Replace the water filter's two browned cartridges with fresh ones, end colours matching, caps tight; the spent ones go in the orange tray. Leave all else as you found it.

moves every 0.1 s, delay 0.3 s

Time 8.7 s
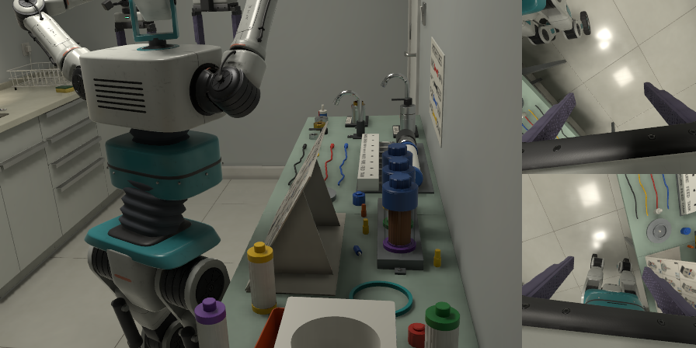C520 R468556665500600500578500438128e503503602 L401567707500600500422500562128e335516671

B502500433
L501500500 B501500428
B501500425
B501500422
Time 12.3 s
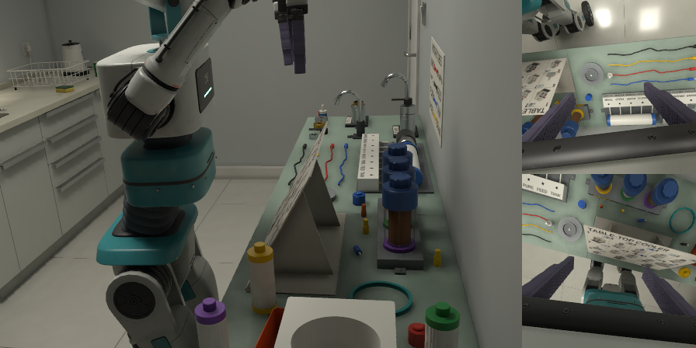C520 R518556592500600500491500400128e484503526 L518566677508599489517509598128e447522710

L504503508493510493500e493522509
L505504506493511492500e495523508
L507506504494512491500e498525508
L509506502494514490500
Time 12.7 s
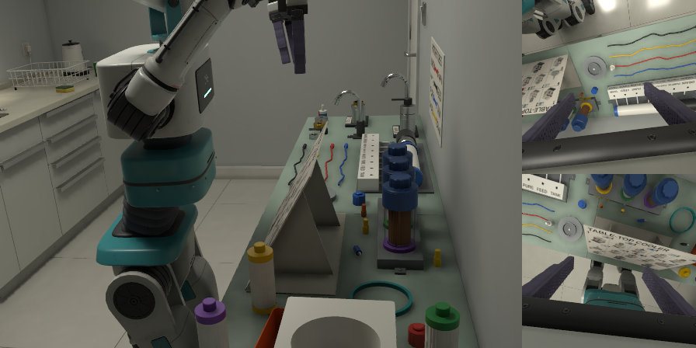C520 R518556592500600500491500400128e484503527 L519567682516596477531517594128e442531715

L511505499495515490500
L513505495496516490500e509524505
L515504491496517489500e513527505
L517503489497518488500e515522503
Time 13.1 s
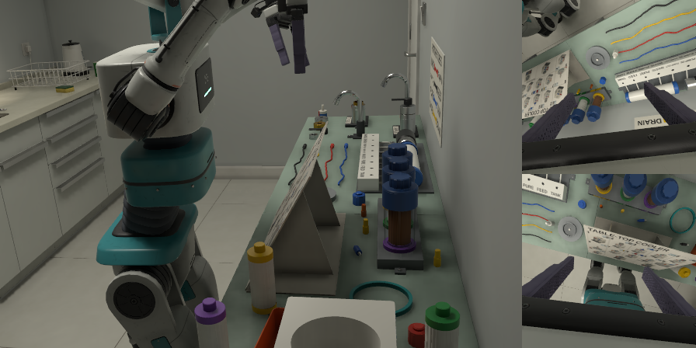C520 R518556592500600500491500400128e484502526 L522569683523590463552521583128e441542718

L518501486498519487500e517517502
L518502483500520488500e521516501
L519503480501521488500e525513499
L519506477503522489500e529512496
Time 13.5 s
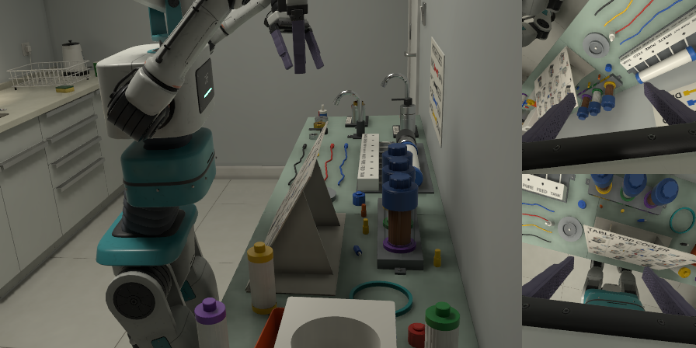C520 R518556592500600500491500400128e484503527 L528571680526584453572515568128e446552720

Re501499499 L519510475506524490500e531505495
Re501501500 L518514474509525492500e532499493
Re500502500 L517517472512528492500e537495490
L514519475513527494500e534492488
